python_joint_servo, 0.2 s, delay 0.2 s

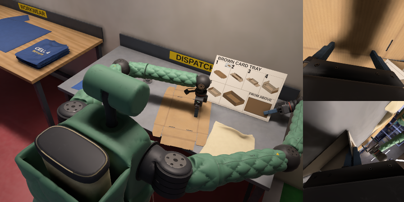R joints 74 42 -71 45 133 -107 -69, 918 -443 47, -34 80 -50, -86 -6 50, 3. L joints 82 21 -87 98 82 -91 1, 746 -78 16, 0 -1 -100, 97 25 0, 110. Torso joints 549. Base. Camera -366 -439 1054, 64 41 -65, 55 -83 2
right.servo_j([1.293, 0.740, -1.240, 0.789, 2.327, -1.874, -1.206])
right.gripper.move(0.003)
left.servo_j([1.424, 0.370, -1.513, 1.712, 1.424, -1.583, 0.021])
left.gripper.move(0.110)
torso.move(0.549)
base.move(0.000, 0.000, 0.000)

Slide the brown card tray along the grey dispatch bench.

right.servo_j([1.295, 0.737, -1.236, 0.758, 2.317, -1.897, -1.223])
right.gripper.move(0.000)
